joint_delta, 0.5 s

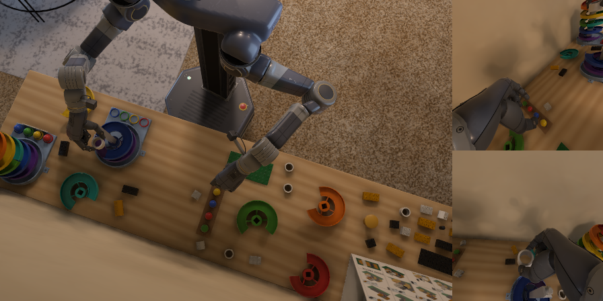R joints 23 64 -39 101 44 -99 59, 544 -74 1078, 4 46 -88, 99 -13 -2, 20, tips 15 23 124, 15 70 125, 7 45 63, -10 43 56, -22 42 51. L joints 93 76 -76 107 96 -66 1, 432 330 997, 2 -28 -96, -97 24 -8, 27, tips 15 -17 124, 15 -76 126, 7 -43 74, -10 -40 66, -21 -39 59. Torso joints 546. Base. Camera 579 442 2250, -19 -11 -98, -49 87 0

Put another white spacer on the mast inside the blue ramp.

R613487578499631466330485t501512497i502488497m500500501r500500500l501500500 L500499499499499500499501t500500500i500500500m500500500r500499499l500500500
